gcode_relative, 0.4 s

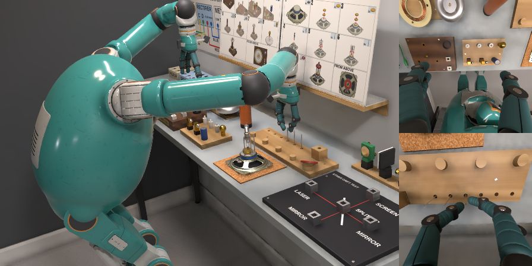R 574 -222 889, -1 -1 -100, -9 100 -1, 24, tips 0 -11 146, 12 12 146, -12 49 146. L 361 90 1043, -1 0 -100, 0 -100 0, 126, tips 0 75 145, 12 -74 147, -12 -74 147. Base. Camera -201 -1517 1527, 31 87 -39, 92 -37 -10

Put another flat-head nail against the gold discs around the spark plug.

T1 G91 G1 X0.2 Y0.0 Z-5.5 A0.3 B0.1 C0.0 S24.2
T1 M100 (thumb) 0.0 2.1 -0.5
